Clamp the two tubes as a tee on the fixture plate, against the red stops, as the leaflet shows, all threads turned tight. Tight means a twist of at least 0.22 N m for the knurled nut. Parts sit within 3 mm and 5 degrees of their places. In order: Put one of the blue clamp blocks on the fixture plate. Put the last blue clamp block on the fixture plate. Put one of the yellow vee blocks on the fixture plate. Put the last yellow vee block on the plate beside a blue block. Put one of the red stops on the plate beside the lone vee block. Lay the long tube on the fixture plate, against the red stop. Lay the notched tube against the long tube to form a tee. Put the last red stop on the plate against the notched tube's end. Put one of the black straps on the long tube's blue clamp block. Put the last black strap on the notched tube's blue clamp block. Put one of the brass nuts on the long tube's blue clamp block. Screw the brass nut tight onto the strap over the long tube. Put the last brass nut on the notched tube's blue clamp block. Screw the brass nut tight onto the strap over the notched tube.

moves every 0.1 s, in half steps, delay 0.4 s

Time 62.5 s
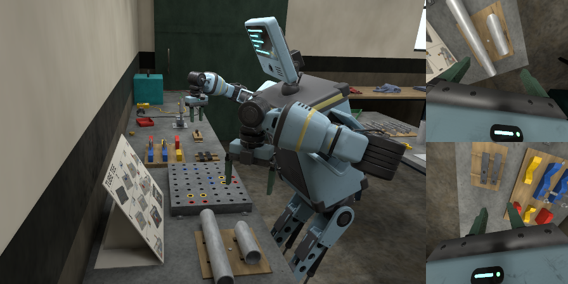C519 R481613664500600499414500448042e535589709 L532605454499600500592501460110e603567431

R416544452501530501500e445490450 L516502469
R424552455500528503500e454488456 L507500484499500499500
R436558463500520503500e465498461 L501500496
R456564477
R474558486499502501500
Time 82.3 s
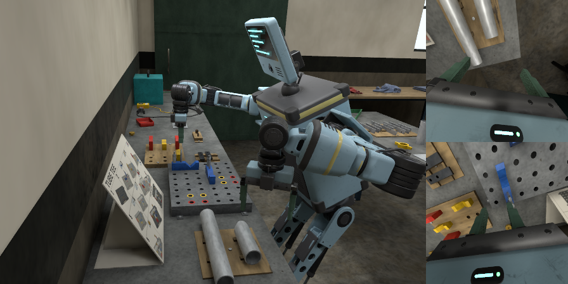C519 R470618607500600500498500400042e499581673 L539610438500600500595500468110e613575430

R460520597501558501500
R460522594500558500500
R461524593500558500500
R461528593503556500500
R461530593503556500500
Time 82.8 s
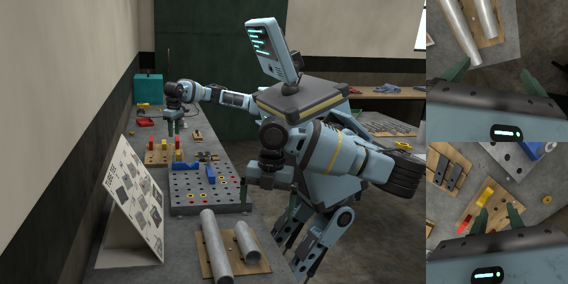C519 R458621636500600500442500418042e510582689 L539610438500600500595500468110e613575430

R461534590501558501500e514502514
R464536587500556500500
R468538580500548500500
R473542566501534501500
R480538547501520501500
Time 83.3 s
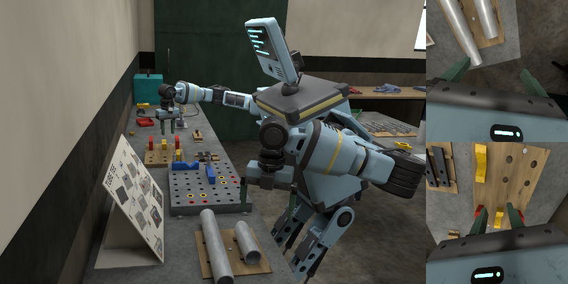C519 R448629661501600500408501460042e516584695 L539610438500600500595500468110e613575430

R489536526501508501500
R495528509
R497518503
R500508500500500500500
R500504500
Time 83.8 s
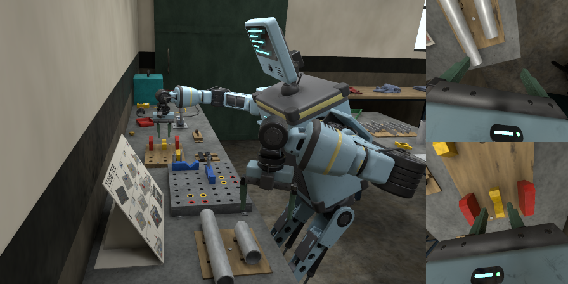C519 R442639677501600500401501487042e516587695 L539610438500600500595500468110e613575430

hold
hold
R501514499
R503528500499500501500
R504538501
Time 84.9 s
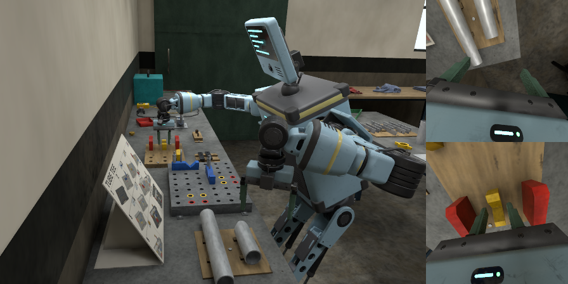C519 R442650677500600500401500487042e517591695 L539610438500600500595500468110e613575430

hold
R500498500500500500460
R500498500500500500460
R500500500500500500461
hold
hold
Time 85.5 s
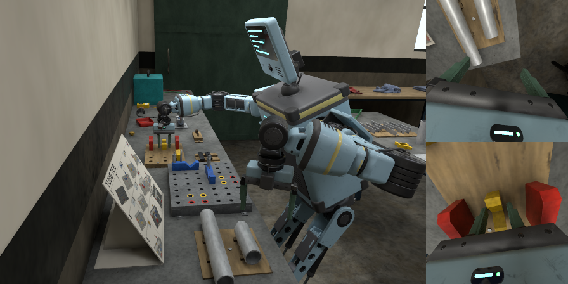C519 R442653677500600500401500486042e517591695 L539610438500600500595500468110e613575430

hold
R500488500
R500466500
R501438493500502500500
R508416477500506500500
R515412456500514500500
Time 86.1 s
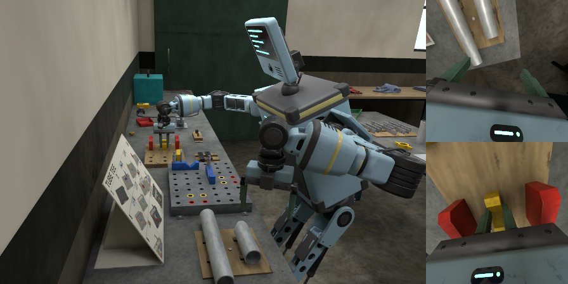C519 R442652677500600500401500486024e517591695 L539610438500600500595500468110e613575430

R523422436500524500500e494474497
R528434419500530500500e489476492
R532444409500532500500
R533454402499534499500
R536462399499536499500
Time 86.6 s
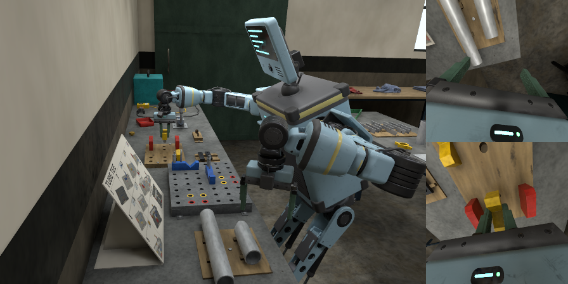C519 R445633668499600500400499497024e517585696 L539610438500600500595500468110e613575430

R536470399500536500500
R536474399500534500500
R535476397499534499500
R536480396500534500500e465486453
R537482395500536500500e466486451
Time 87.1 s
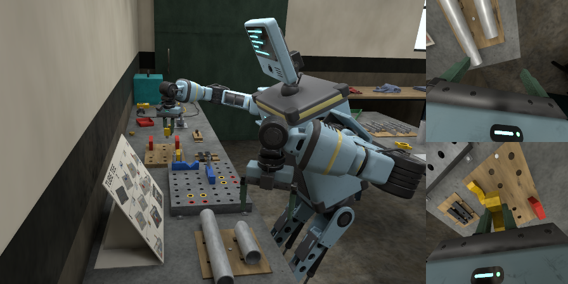C519 R454621642499600500404499528024e511582691 L539610438500600500595500468110e613575430

R537486397500536500500e465488444
R537490397499536499500e465490439
R537490395500534500500
R537492395500534500500
R537494395500536500500
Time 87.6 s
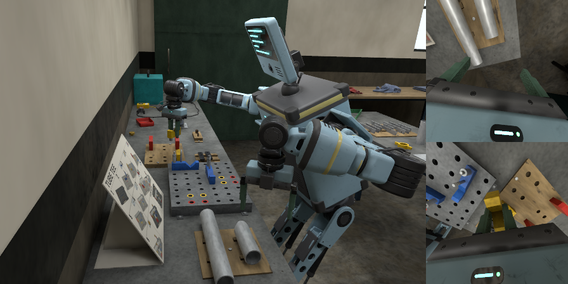C519 R463616614500600500418499557024e502580678 L539610438500600500595500468110e613575430

R536496396500536500500
R537498397500534500500
R537502395499534501500
R536504396499534501500
R537508397500536500500
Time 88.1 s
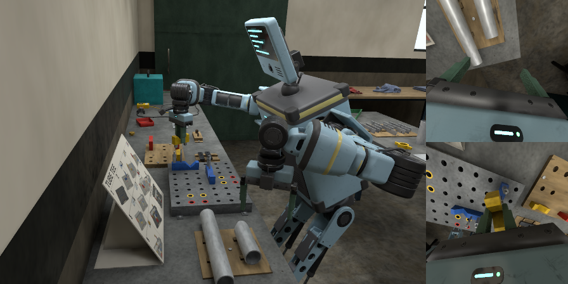C519 R473615586500600501440499580024e493577657 L539610438500600500595500468110e613575430

R537512397500536500500
R537518397499532501500
R536524399499528501500e511500405
R533538407500522500500e515508415
R527556426500514500500
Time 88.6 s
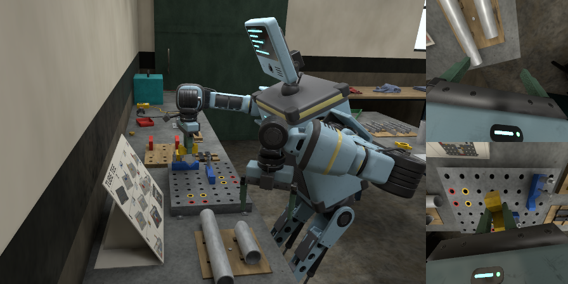C519 R482616557500600501469499595024e490577632 L539610438500600500595500468110e613575430

R517570453
R507576479497502500500
R501566496
R500550503
R500532503
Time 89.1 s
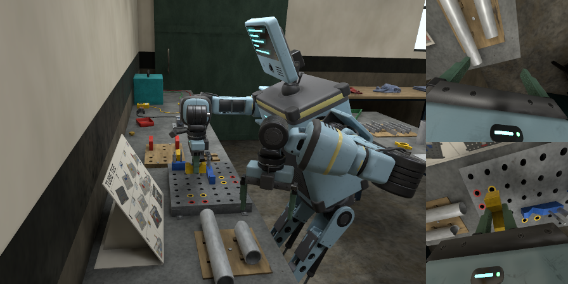C519 R490627536500600501486499599024e493579613 L539610438500600500595500468110e613574430

R500518500
R500510500
hold
hold
hold
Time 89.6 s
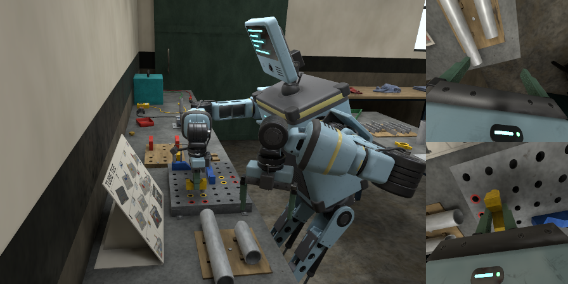C519 R490641535500600500486500599024e493588612 L539610438500600500595500468110e613575430

R500500500
R503504500
R504506501
R504506501
R501508501
R500510500
R500508500
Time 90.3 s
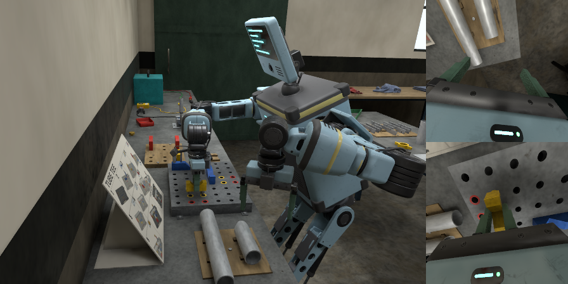C519 R490642535500600500486500599024e493588612 L539610438500600500595500468110e613575430

R500508500
R500510500
R500510500
R500508500
R500508500
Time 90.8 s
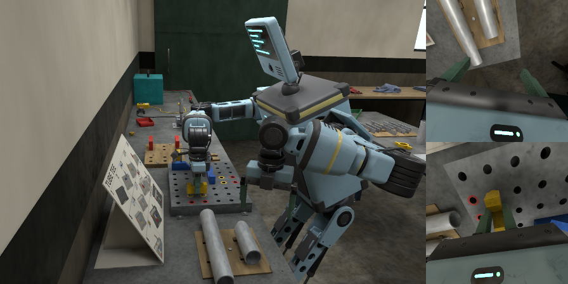C519 R491645535500600500486500599024e493590612 L539610438500600500595500468110e613575430

R500508500
R500510500
R500508500
R500500500
hold
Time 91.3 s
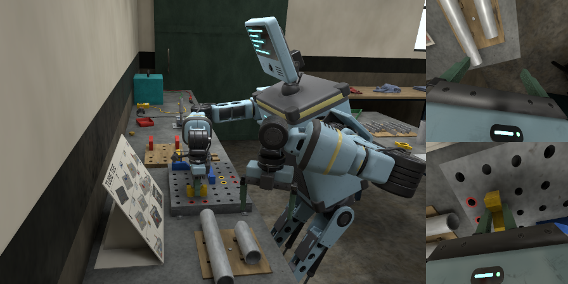C519 R491648535500600500486500599024e494591612 L539610438500600500595500468110e613575430

hold
hold
hold
hold
R500500500500500500518
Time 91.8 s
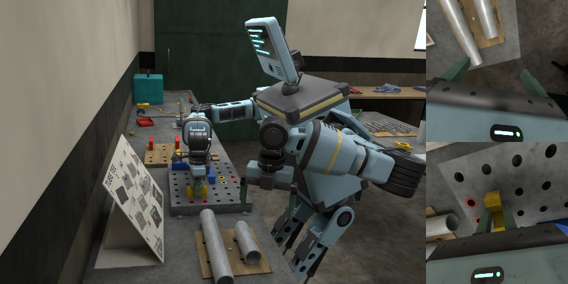C519 R491648535500600500486500599024e494591612 L539610438500600500595500468110e613575430

hold
hold
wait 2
R500484500
R500462500
R497440509
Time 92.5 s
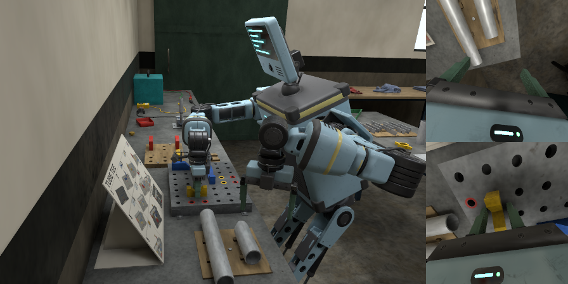C519 R491648535500600500486500599042e494591612 L539610438500600500595500468110e613575430

R493424524
R487426551
R480438578
R475456598
R472466604
R473476607501498499500
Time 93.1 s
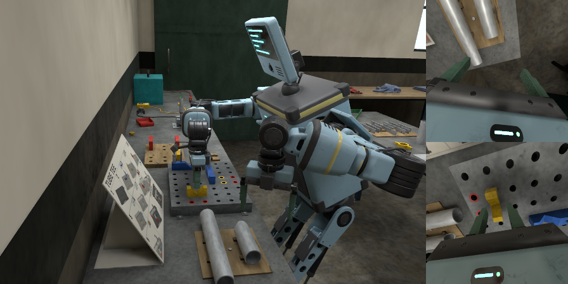C519 R490634538499600499486500599042e492583617 L539610438500600500595500468110e613575430

R474478608
R474484608
R473486607
R473490609
R473492609
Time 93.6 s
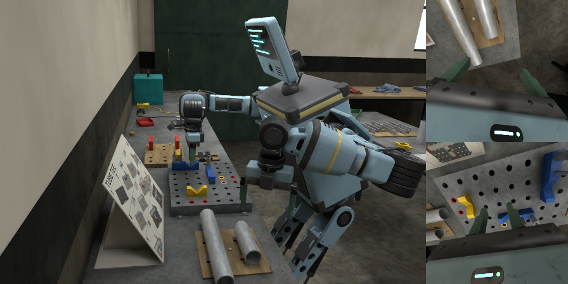C519 R483624566500600500485500599042e491580644 L539610438500600500595500468110e613575430

R471494608e536496590
R471498608
R473500609501498499500
R473504609
R473506609
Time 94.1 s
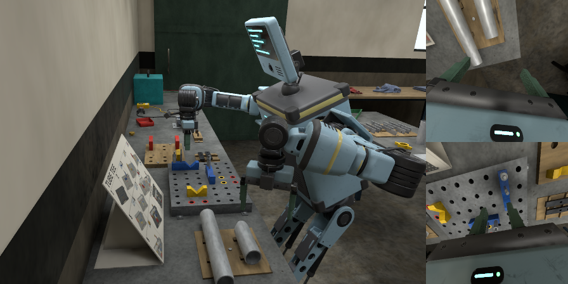C519 R477621592500600500485500599042e496580665 L539610438500600500595500468110e613575430

R473512609
R474526602
R478544587
R486560558
R495570523e516512515
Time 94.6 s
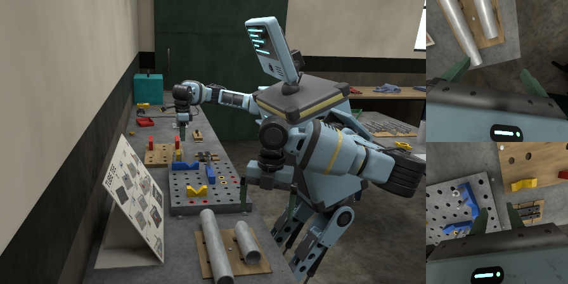C519 R470621625500600500484500599042e511582690 L539610438500600500595500468110e613574430

R499564501
R500548497
R501532499
R500518500
R500508500
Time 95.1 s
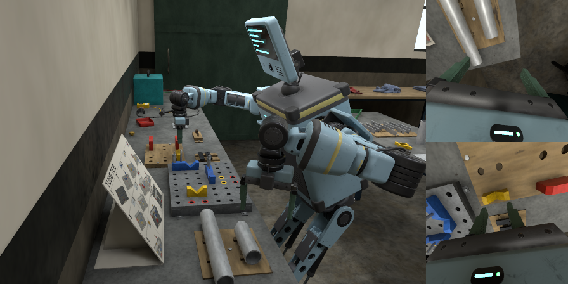C519 R466634641501600500484500599042e518585697 L539610438500600500595500468110e613575430

R500504500
hold
hold
R500500500499500501540
R500500500499500501540
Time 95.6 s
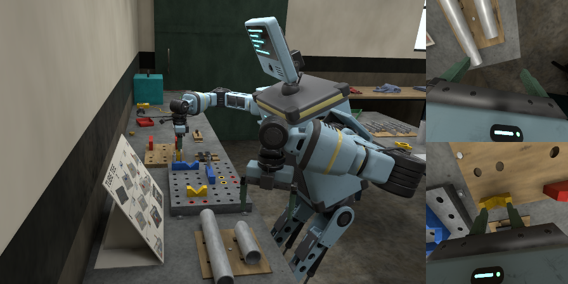C519 R466642641500600500484500599042e518587697 L539610438500600500595500468110e613575430

R500500500500500500540
R500500500501500499531
hold
hold
hold
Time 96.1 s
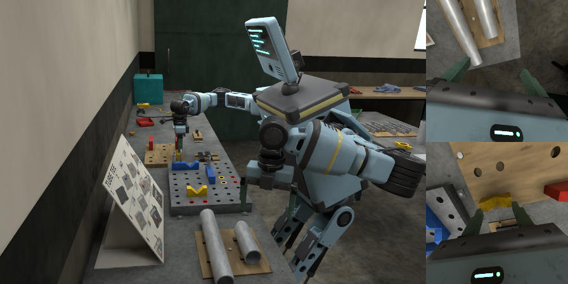C519 R466642641500600500484500599070e518587697 L539610438500600500595500468110e613575430

R497506497499500501500
R494518494499502501500
R496530496
R500536497
R500532500
R500524500
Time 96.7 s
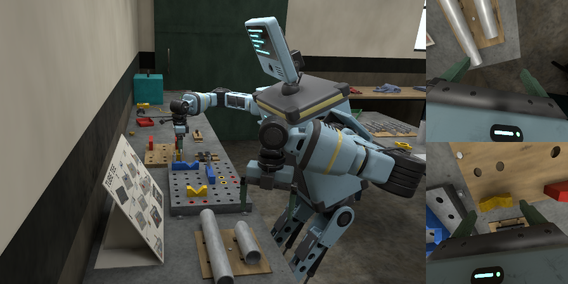C519 R466643640500600500485500599094e518588696 L539610438500600500595500468110e613575430

R500514500
R500506500
hold
hold
R500500500500500500460
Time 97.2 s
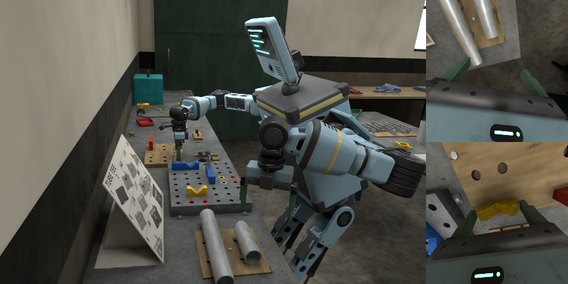C519 R465651640500600500485500599094e517590696 L539610438500600500595500468110e613575430

R500500500500500500460
R500500500500500500460
R500500500500500500490
R500494500500500500490
R500474500500500500490
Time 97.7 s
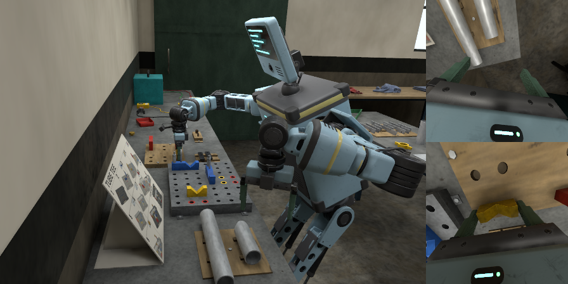C519 R465651640500600500485500599076e517590696 L539610438500600500595500468110e613575430

R501450499
R508428489
R519418474
R533420457
R544430442e481474482
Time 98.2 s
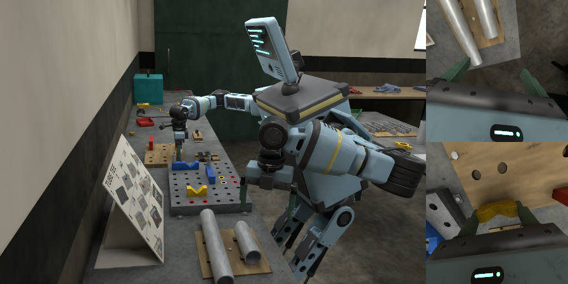C519 R465646640500600500485500599075e517589696 L539610438500600500595500468110e613575430

R551440432500502500500
R555448428
R559456424499500499500
R561462422
R561468420
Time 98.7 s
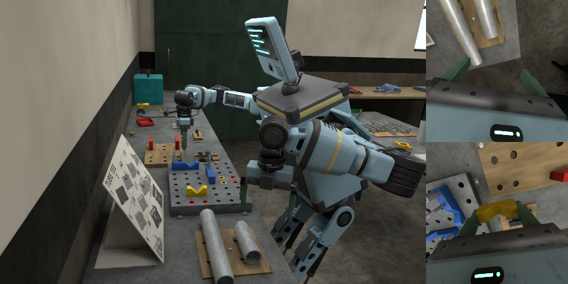C519 R475627627499600500486500599075e514583693 L539610438500600500595500468110e613574430

R561474420e461478443
R563476419
R565480418
R563484417
R563488417
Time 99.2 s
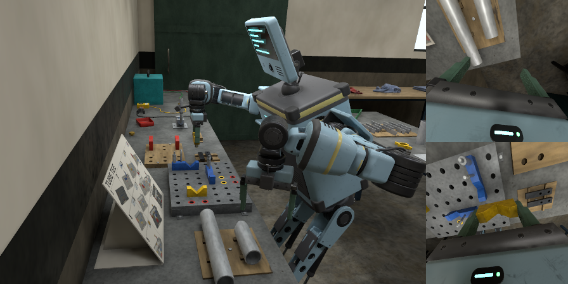C519 R490617606499600500486500599075e504578680 L539610438500600500595500468110e613575430

R563494417
R563504419
R559520424e484490407
R550540437
R528568463
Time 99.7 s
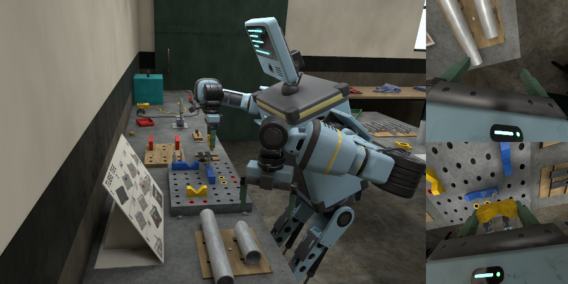C519 R507613584500600500486500599075e494574658 L539610438500600500595500468110e613575430

R508586489
R500582503
R500566503
R500550500
R500534500
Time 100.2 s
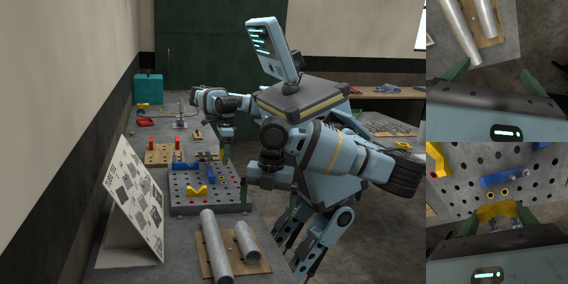C519 R517627570500600500486500599075e490579642 L539610438500600500595500468110e613575430

R500520500
R500512500
R500504500
hold
hold
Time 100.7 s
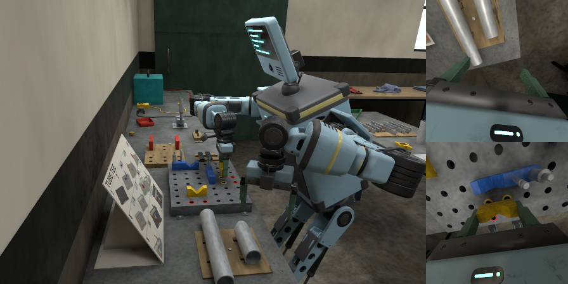C519 R517639570500600499486501599075e490586642 L539610438500600500595500468110e613575430

R500500500
R499502501
R499504501
R501504501500502500500
R501504501
R501506501
R500510500
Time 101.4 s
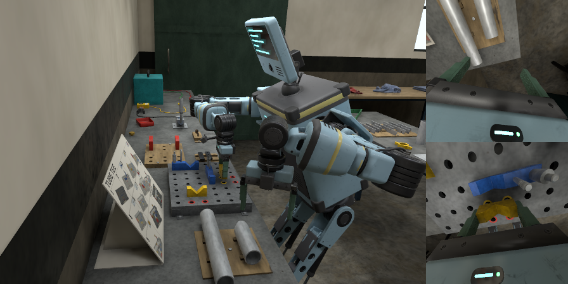C519 R517641570500600499486501599075e490587643 L539610438500600500595500468110e613575430

R500510500
R500510500
R500508500
R500508500
R500508500
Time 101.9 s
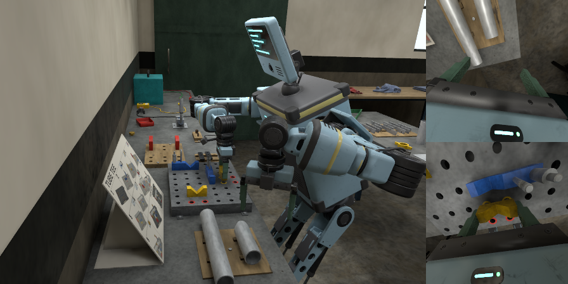C519 R517643571500600499487501599075e491589643 L539610438500600500595500468110e613575430

R500510500
R500510500
R500508500
hold
R500500500
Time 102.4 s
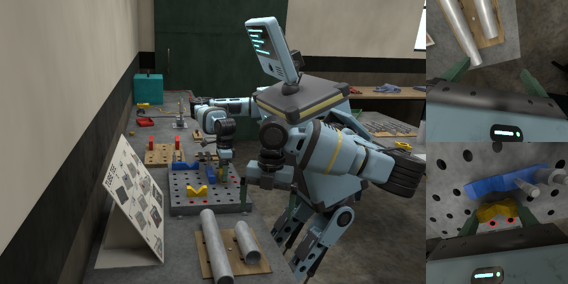C519 R517646571500600499487501599075e491590643 L539610438500600500595500468110e613575430

hold
hold
hold
hold
hold
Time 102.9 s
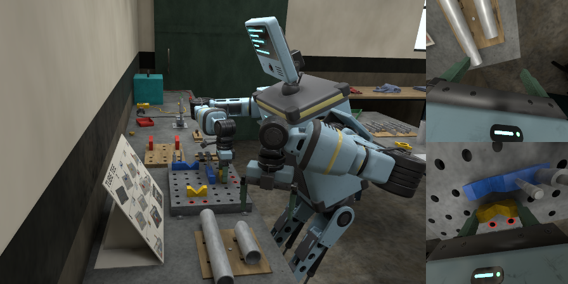C519 R517646570500600500487500599075e491591643 L539610438500600500595500468110e613575430

R500500500500500500519
hold
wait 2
R500490500
R500470500
R500444500
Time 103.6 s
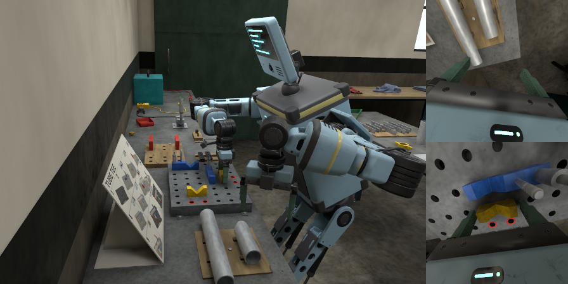C519 R517646570500600500487500599094e491591643 L539610438500600500595500468110e613575430

R500424500
R496412504
R489406512
R471422530500506500500
R447452555500516500500
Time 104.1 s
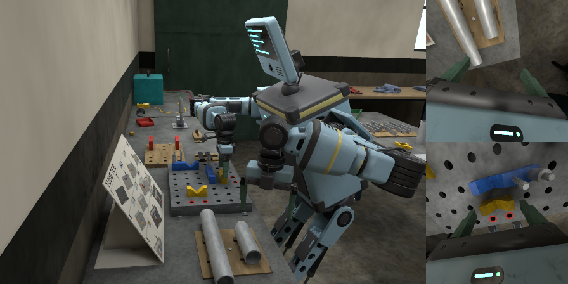C519 R517635571500600499487501599094e490585642 L539610438500600500595500468110e613575430

R432478574500524500500
R425488581500532500500e526498594
R424494579501536501500e530496590
R425498578503538500500
R427500579501538499500
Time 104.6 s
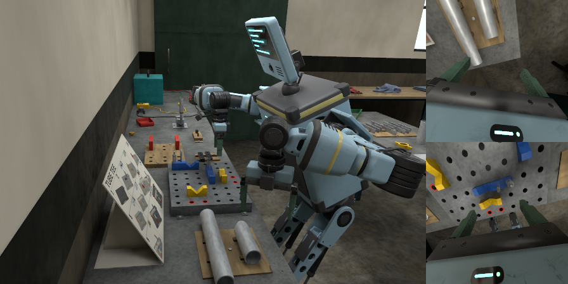C519 R507618581500600499497501600094e493577656 L539610438500600500595500468110e613575430

R427502579500538500500
R424502579501538501500
R425504578501536501500
R425506578501536501500
R425508581500538500500
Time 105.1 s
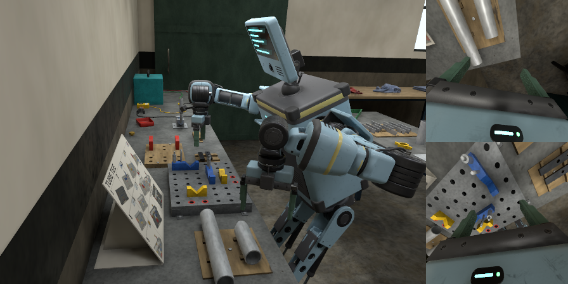C519 R487618603500600499532501595094e502578678 L539610438500600500595500468110e613574430

R425508581500538500500e523502531
R427508579501536501500e519500524
R425508578501536501500e512500514
R425510578501538501500e507500507
R425514578501538501500
